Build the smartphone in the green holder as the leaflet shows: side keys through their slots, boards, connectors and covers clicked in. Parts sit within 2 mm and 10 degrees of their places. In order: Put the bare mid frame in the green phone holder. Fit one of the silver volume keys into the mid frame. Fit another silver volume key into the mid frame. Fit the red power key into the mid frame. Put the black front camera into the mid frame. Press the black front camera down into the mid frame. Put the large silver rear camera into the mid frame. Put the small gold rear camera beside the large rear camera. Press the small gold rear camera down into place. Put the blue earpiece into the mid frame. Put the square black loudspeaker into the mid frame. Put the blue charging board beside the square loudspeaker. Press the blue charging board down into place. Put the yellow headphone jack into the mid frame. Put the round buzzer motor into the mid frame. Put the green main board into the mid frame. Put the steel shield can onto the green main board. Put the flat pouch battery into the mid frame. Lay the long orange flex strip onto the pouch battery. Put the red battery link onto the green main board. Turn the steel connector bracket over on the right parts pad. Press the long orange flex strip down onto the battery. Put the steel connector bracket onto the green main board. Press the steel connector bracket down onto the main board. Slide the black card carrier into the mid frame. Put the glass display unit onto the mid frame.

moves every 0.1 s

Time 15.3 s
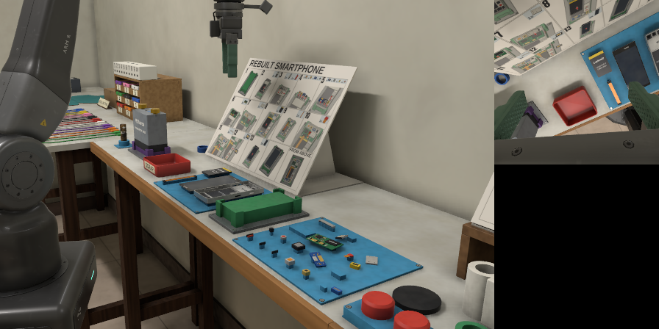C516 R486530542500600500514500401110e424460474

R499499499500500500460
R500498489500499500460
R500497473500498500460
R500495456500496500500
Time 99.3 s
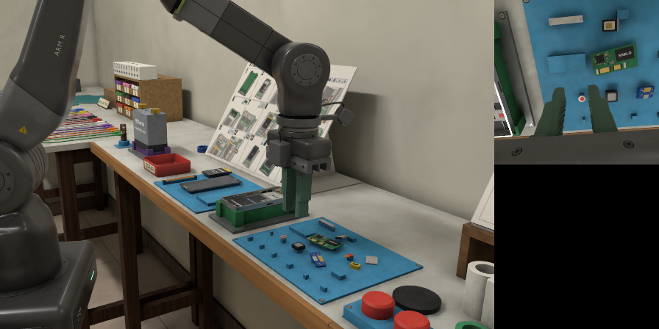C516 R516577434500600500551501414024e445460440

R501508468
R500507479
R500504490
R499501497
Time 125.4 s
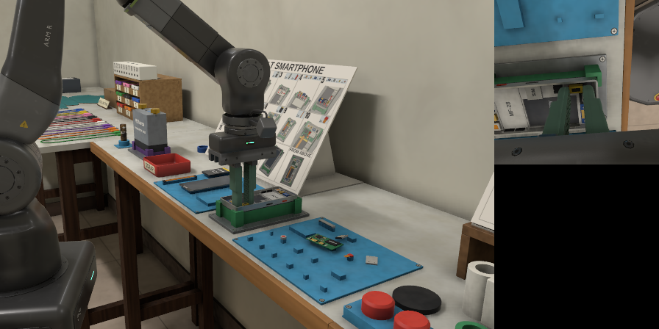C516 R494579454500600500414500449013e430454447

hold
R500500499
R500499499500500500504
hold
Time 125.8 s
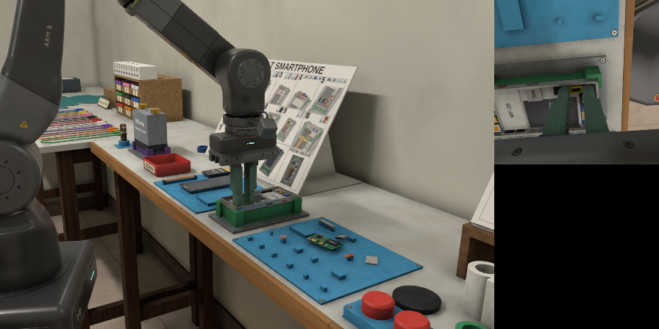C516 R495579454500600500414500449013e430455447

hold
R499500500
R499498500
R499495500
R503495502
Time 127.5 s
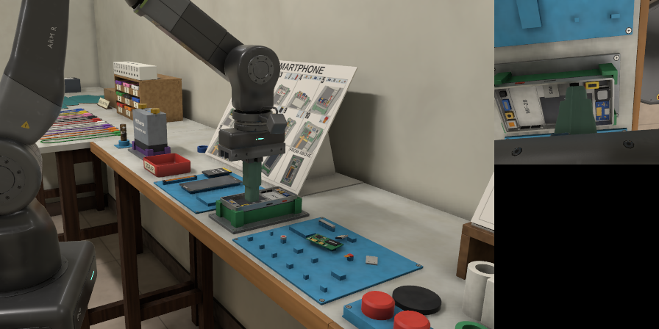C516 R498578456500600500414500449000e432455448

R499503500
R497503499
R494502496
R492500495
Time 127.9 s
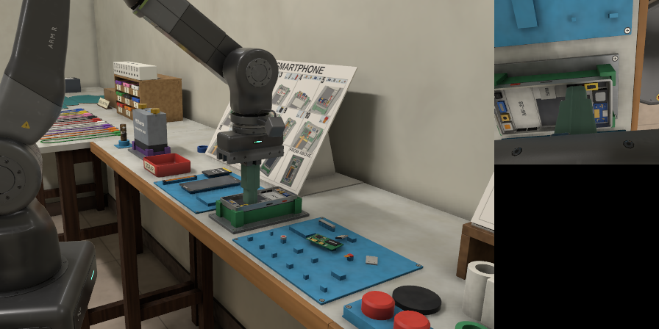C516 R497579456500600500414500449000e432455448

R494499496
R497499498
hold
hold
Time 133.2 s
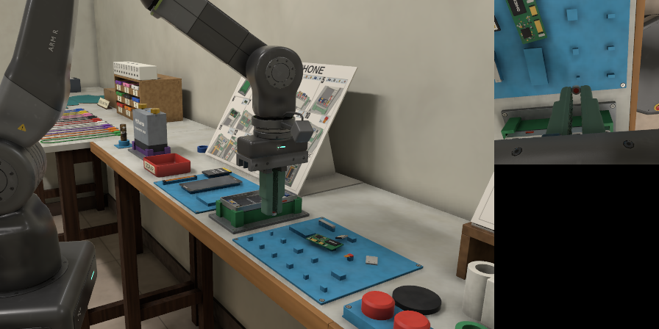C516 R505577443500600500414500449009e438457443

R480489539
R482495533
R488501523
R493506514
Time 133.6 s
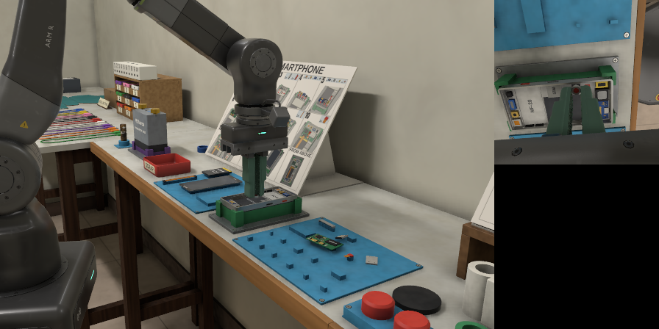C516 R499576456500600499414500449009e431455447

R497505506
R499502502
R499500500
hold
hold
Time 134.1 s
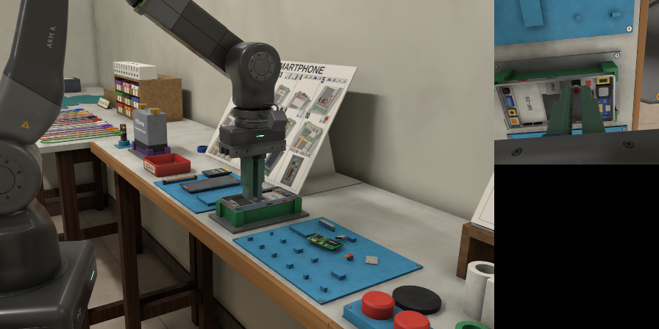C516 R499577457500600500414500449009e431455448

R500504500
R499507500
R499507500
R499504500
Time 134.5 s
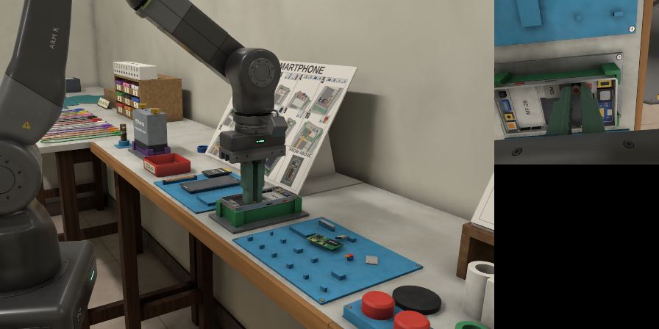C516 R499579457500600500414500449009e433456448

hold
R499500499500499500504
hold
R500500500
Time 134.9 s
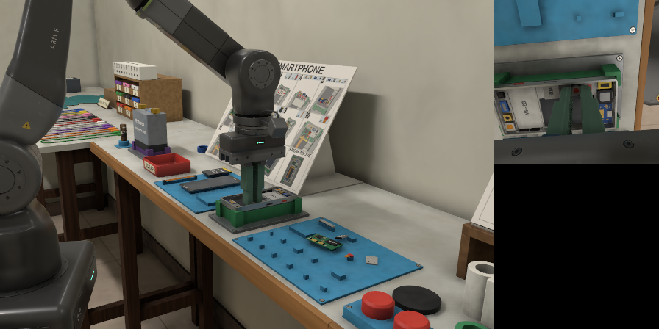C516 R499580457500600500415500448009e433456448

hold
hold
hold
R499499499
R499496499
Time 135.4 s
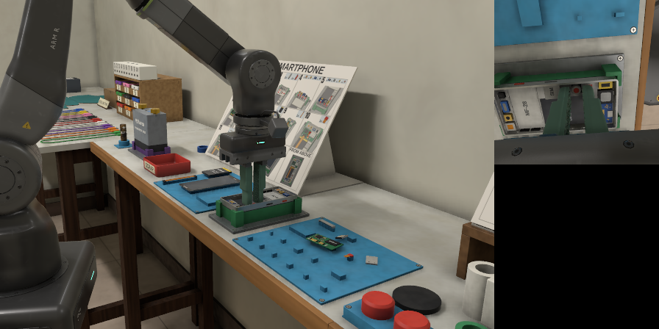C516 R499580457500600500415500448013e434456448

R499494500500500500487
R499495500
hold
hold
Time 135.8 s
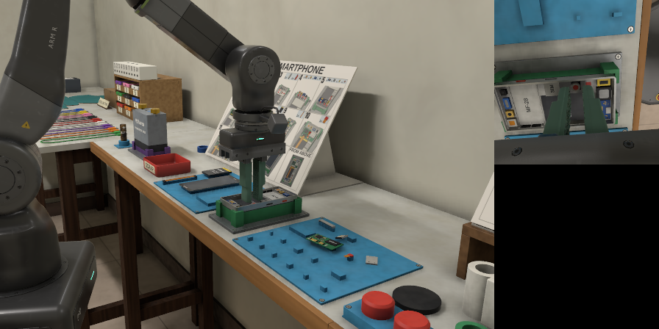C516 R498578457500600500415500448005e432455448

hold
hold
hold
R500501499
R500503499
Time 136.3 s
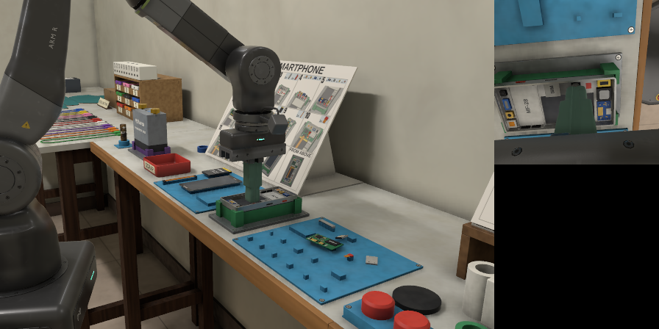C516 R499579457500600500415500448000e433456448

R500503499
R500502500
hold
hold
R499504500
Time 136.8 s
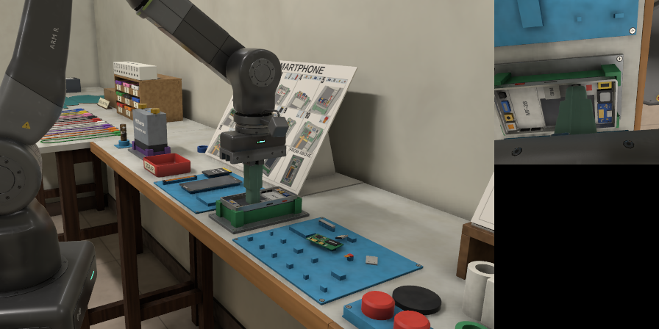C516 R499579456500600500415500448000e433456448

R499508500
R499511499
R499513500
hold
hold
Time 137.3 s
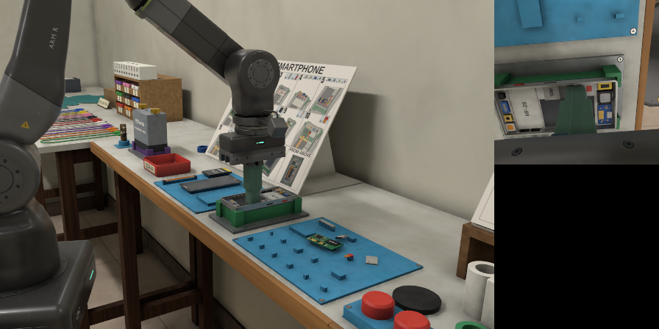C516 R499580456501600500415500448000e434456449

R499507500
R499502500
R499500500
hold
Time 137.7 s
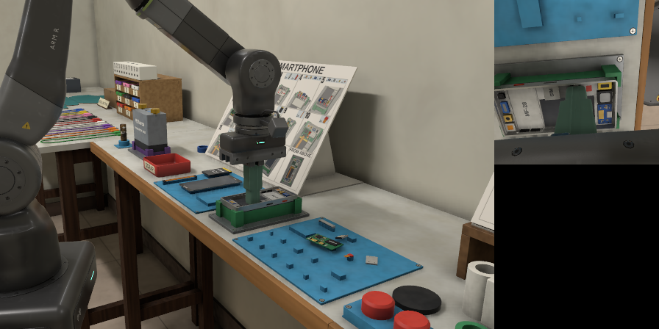C516 R499580456500600500415500448000e433456448

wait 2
R499495500
R501490498
R507488492501499500500
R515490484501498500538
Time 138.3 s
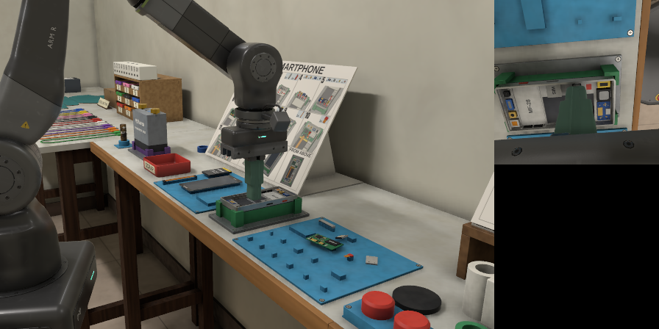C516 R500576455500600500415500448000e432455447

R526495474500496500500
R534500467499495500500
R538504464500495500500
R536506464500495500500
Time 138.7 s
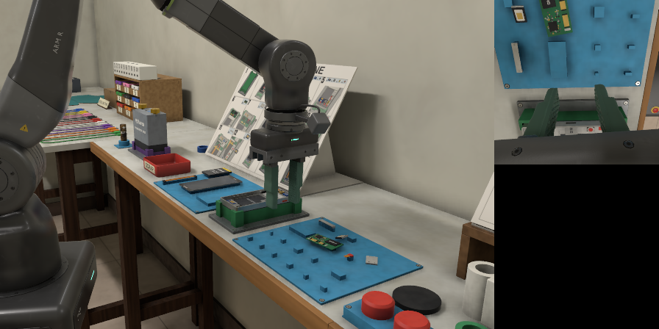C516 R513576442499600500418500442038e442459444

R532508467500495499500
R526509473500495499500
R519508481499496499500
R512507487499497500500
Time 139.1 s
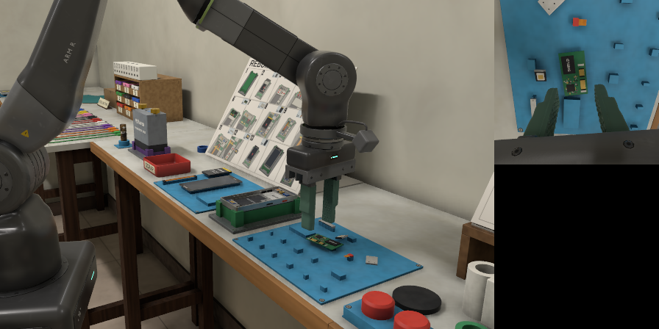C516 R525579431500600501422500437038e453464440

R506504494500498500500
hold
hold
hold
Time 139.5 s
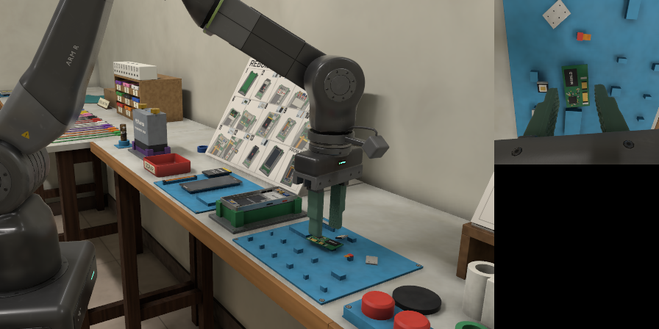C516 R527581429500600500424500435038e455465439

hold
R499507500
R499513500
R499512500
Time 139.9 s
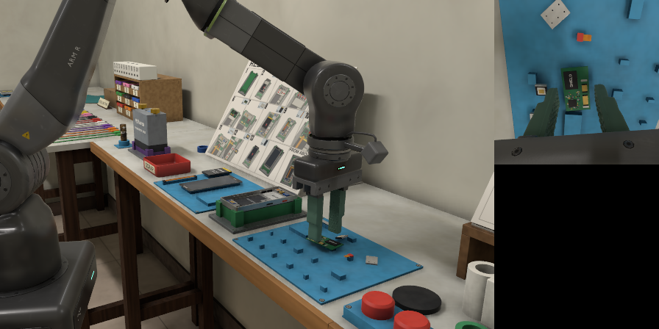C516 R527584429500600500424500435038e457466439

R499507500
hold
R499501500
R499500500500500499489
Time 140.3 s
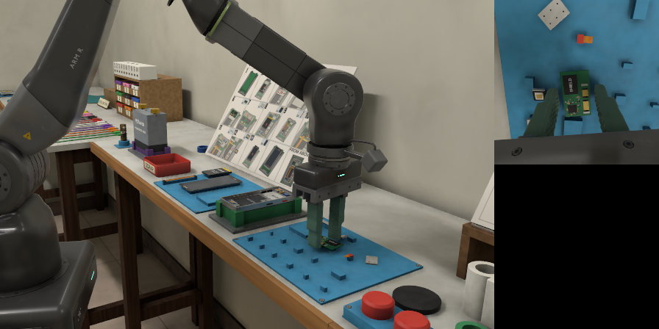C516 R527586429500600500424500435038e458467439

hold
hold
hold
hold
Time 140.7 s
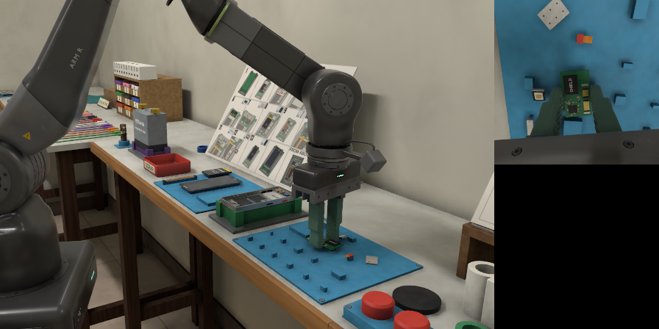C516 R527586429500600500424500435029e458467439

hold
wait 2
R499494500
R499489502
R495485510500501500500
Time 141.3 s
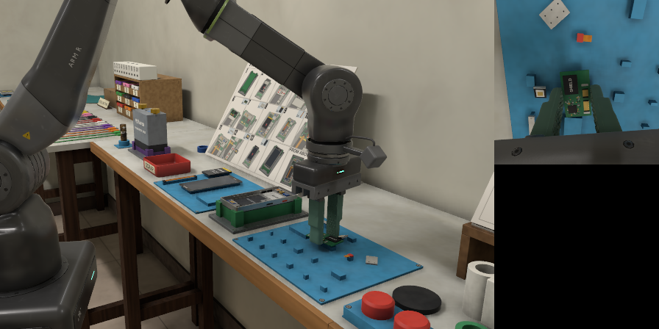C516 R527584429500600500424501435029e456466439

R489483521500503500500
R483483535500504500500
R478485546500505500500
R476489552500505500500
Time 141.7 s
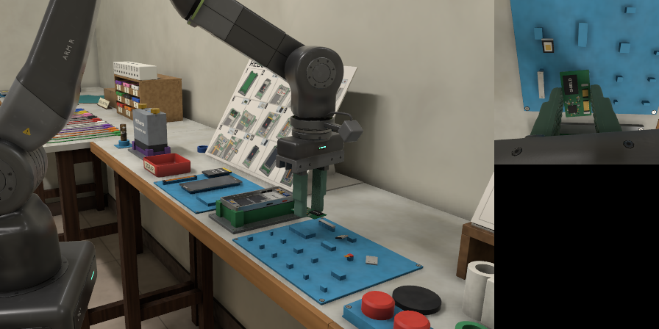C516 R521577443500600500420500440029e447461445

R476493551500505500500
R478497545500505501500
R481500538500505501500
R487504527501504500500
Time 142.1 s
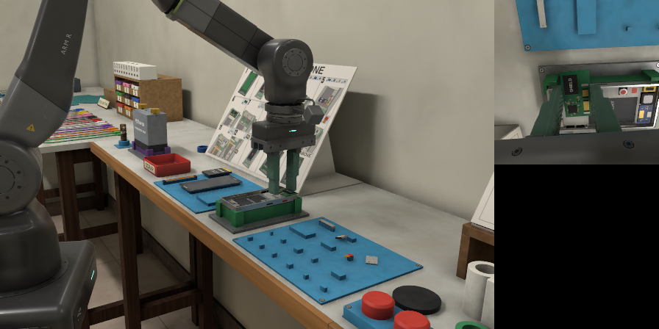C516 R512576463500600499416499446029e440459452

R491506517501503500500
R496505507501502500500
R498501502
hold
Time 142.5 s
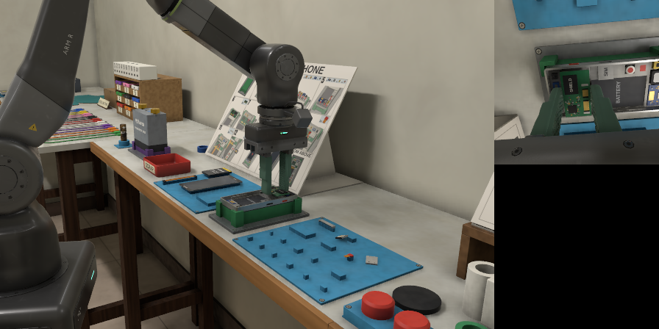C516 R509578467500600500414500449029e440459453

hold
R499501500503500502500
R499503501505500503500
R499503500504500502500
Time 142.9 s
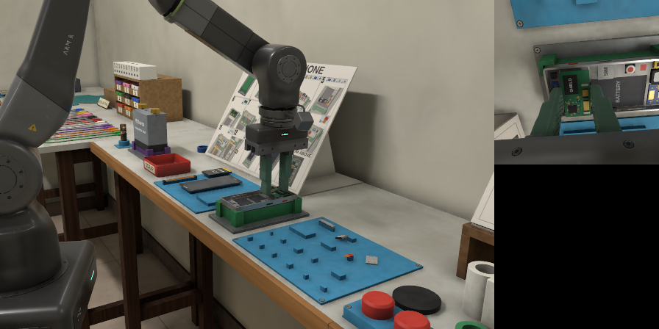C516 R509578468498600504414500449029e441460453

R499503500
R500502499
R500500498
hold
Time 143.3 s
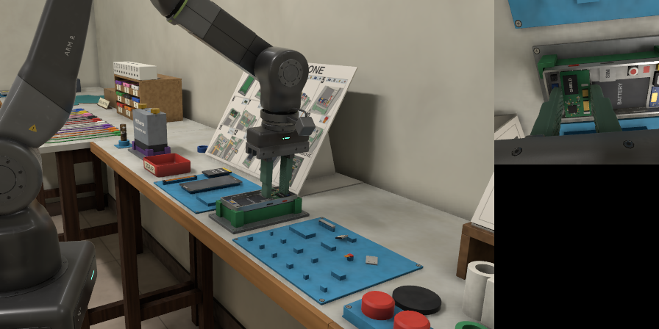C516 R510579468497600505414500449029e442460453

hold
R499500499497500499500
R499500499495500497500
R499500500
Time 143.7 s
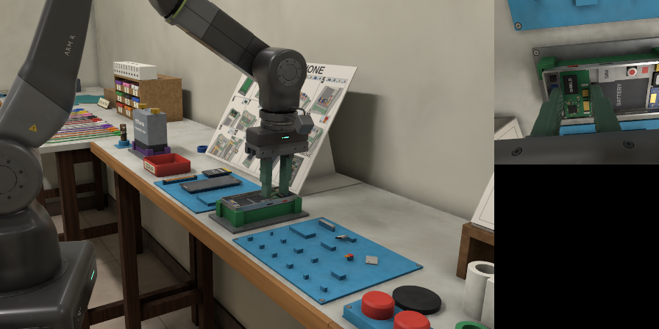C516 R509579467499600502414500449029e441460454

R500499500498500499504
hold
R499500500
hold
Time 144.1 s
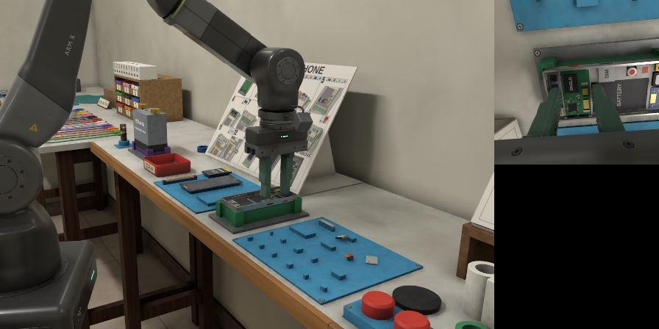C516 R510579467500600500414500449033e441460454

R499499500
R499497500
R499494500500500500467
hold
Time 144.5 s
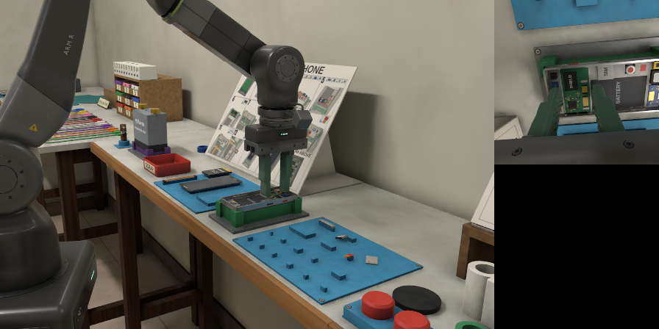C516 R509578468500600500414500449033e441460454

hold
hold
hold
hold
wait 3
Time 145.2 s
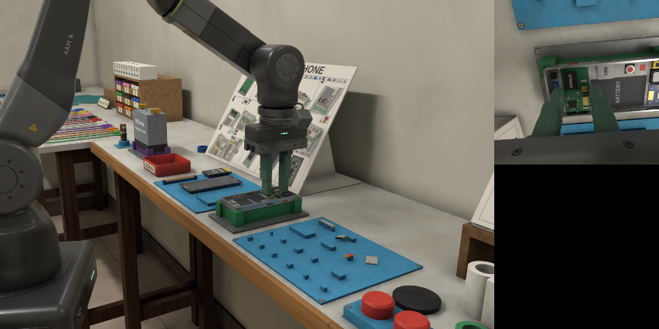C516 R509578468500600500414499449016e440459454

hold
hold
R501501499
R502503499
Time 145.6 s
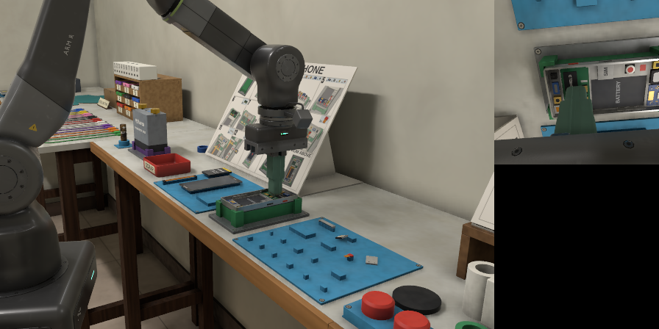C516 R510578467500600500414499449000e441460454

R502503499
R500502499
R499501499
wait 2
R499504500
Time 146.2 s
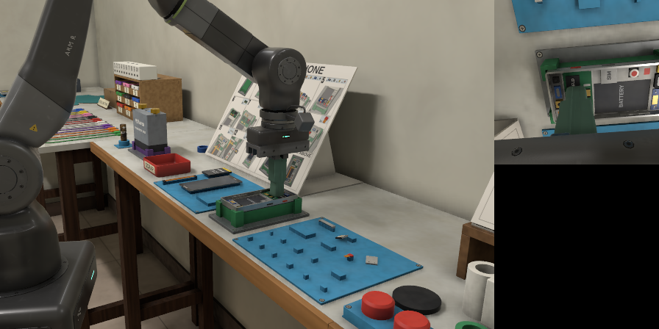C516 R510579467500600500414500449000e442460454

R499508500
R499511500
R499514500
hold
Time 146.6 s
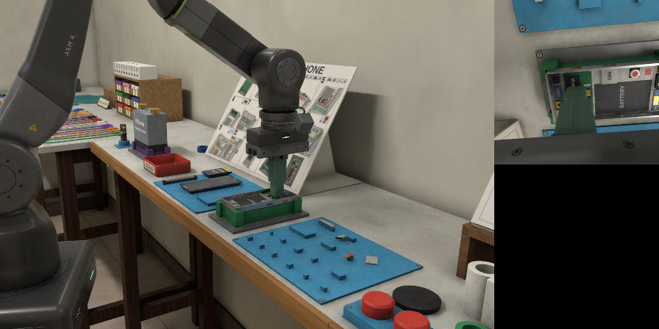C516 R510580467500600500414500449000e442460454

hold
R499507499
R499502499
R499501499
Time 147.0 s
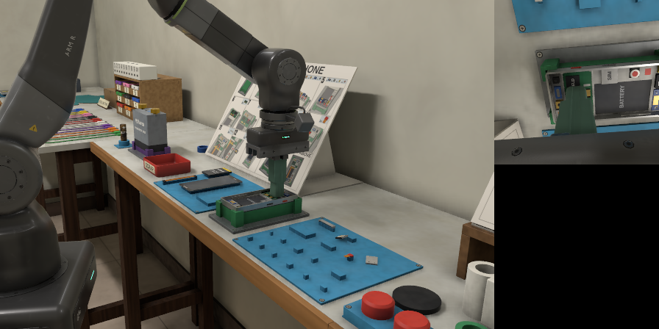C516 R510580467500600500414500449000e442460454

hold
hold
R499496500
R500491498500501500500
R507488488500506499500
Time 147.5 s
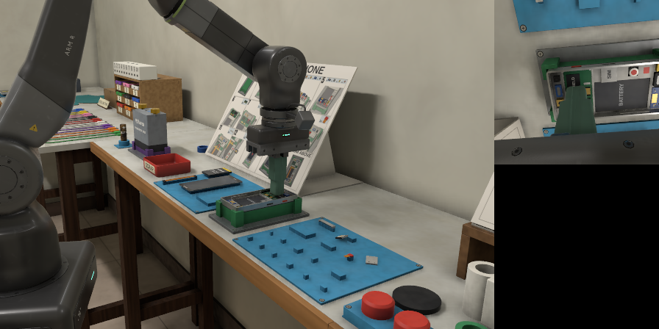C516 R511578467500600500414500449000e441460454

R514489476500511499525
R523494464500515500500
R530498455500518500500
R533502450500520500500
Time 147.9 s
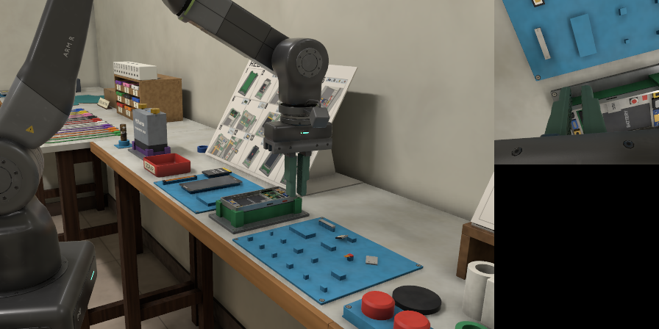C516 R520575453500600500405500468021e446461448

R533504449500521500500
R532506449500521500500
R532508450500521499500
R528509455499521499500
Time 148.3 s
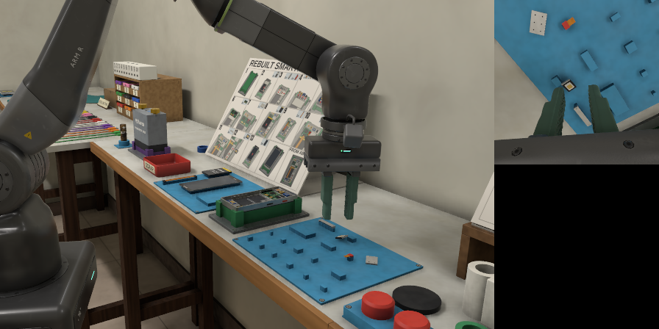C516 R534578431500600501400500500025e458467440

R524509462499519500500
R518509473499516500500
R511509482500513499500
R505505492500507499500
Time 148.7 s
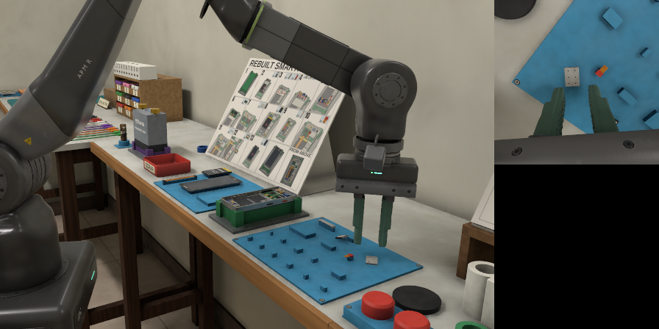C516 R543582418500600500403500525025e467473434

R501501498
hold
hold
hold
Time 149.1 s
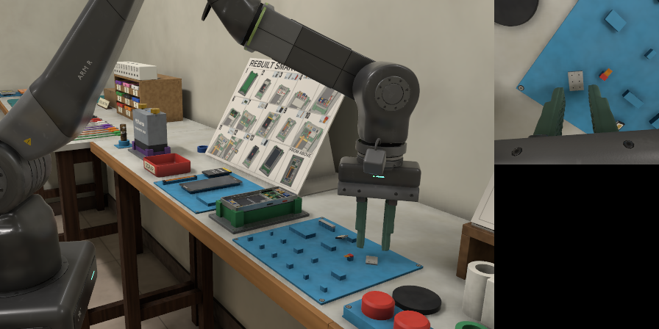C516 R543583417500600500404500526025e467474434

R499507500500501500500
R499513500
R499512500
R499507501
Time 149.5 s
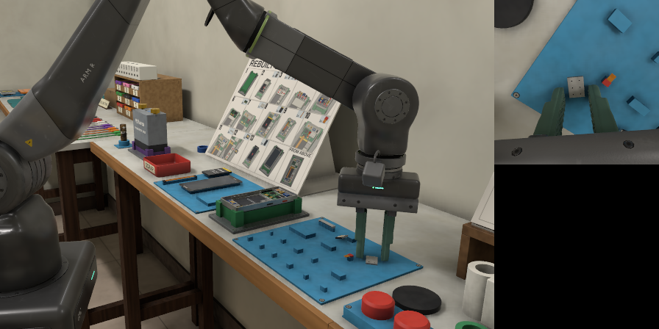C516 R543587417500600500404500527025e469475434

hold
R499501500
R499500500500500500489
hold
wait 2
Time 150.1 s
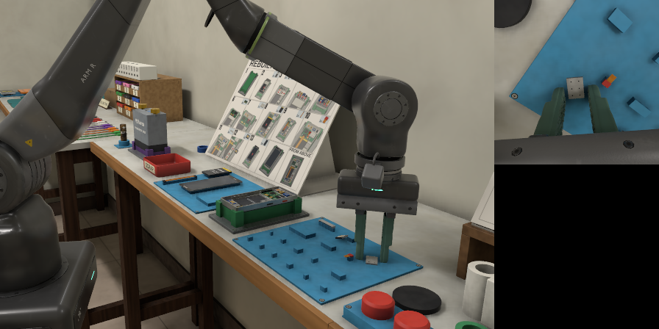C516 R543588417500600500404500527017e469476434

hold
hold
R499500500500500500497
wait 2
R499496500
R499492500
R500488500
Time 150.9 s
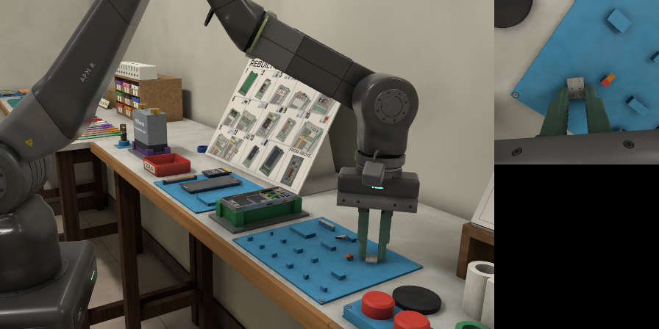C516 R543586417500600500404500527017e469475434

R499487502
R493485510500495500500
R485483522500489500500
R476484536500484500500
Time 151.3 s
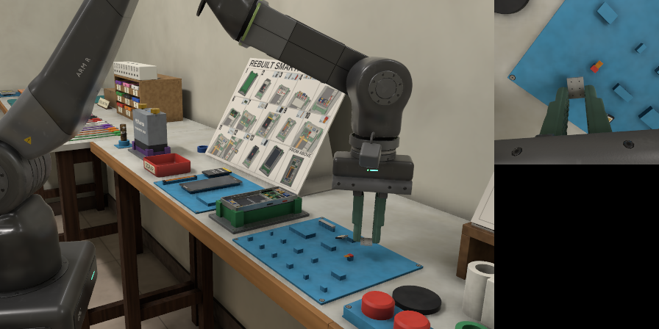C516 R540580422500600500402500520017e464471436

R470486546500482500500
R467490550500480500500
R466492551500479500500
R466494551500478500500
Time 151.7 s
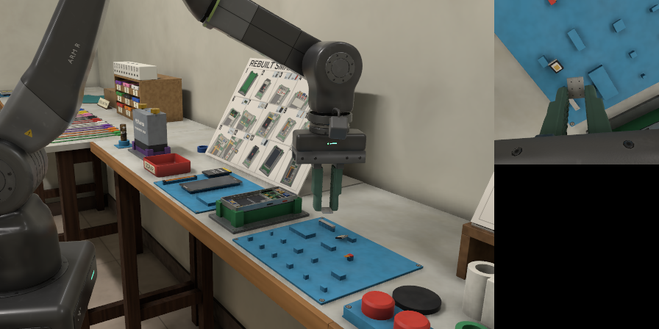C516 R527576443500600500400500490017e451463445

R466496550501478500500
R469500545501479501500
R475502538500481501500
R482505527500484500500
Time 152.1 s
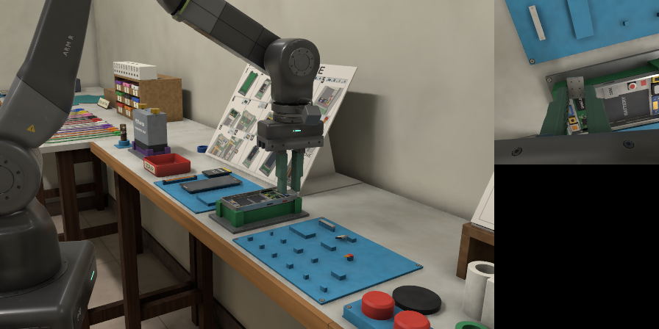C516 R514575462500600499408500460017e442460452

R488506517501487500500
R494504508501492500500
hold
hold
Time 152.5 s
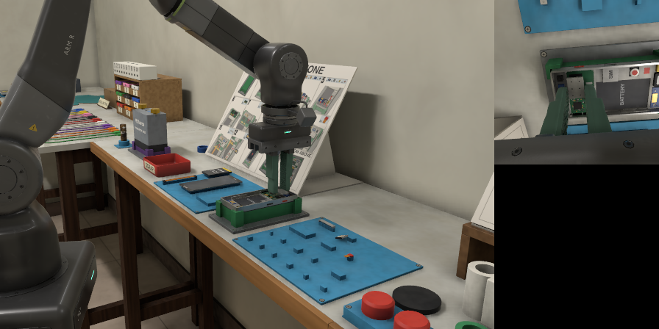C516 R511577467500600500414500448017e441460454

hold
hold
R499502499
R499504499
R499504500
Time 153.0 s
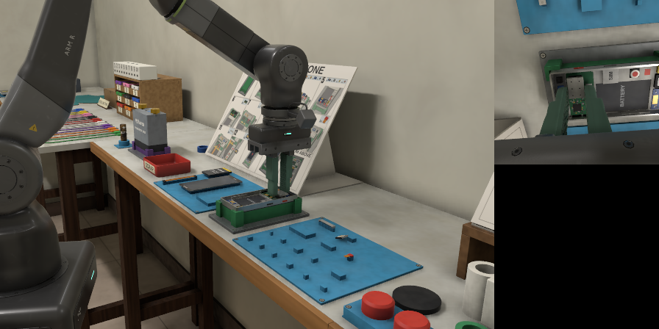C516 R511578467500600500414500449017e442460454

R499503500
hold
R499500500500500500510
R500500500500500500504
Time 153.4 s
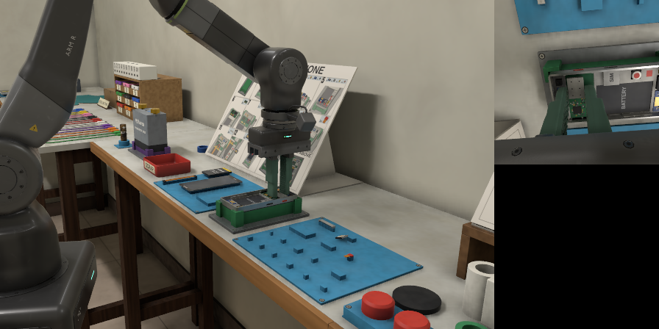C516 R511579467500600500414500449017e442460454

hold
R499499499
hold
R499496500
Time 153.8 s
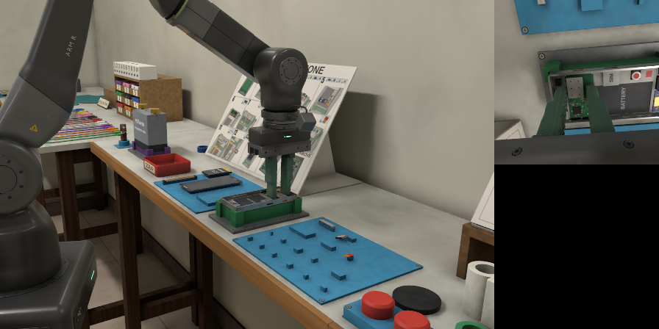C516 R511579467500600500414500449021e442460454

R499494500500500500479
hold
R499498499
hold
R500499499
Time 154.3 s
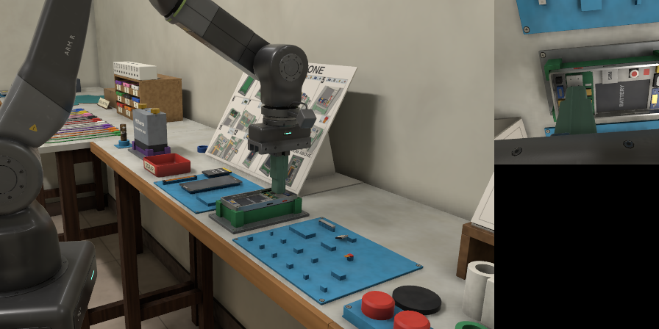C516 R511578467500600500414500449000e441460454

R501501496
R503503494
R502503495
R500502498
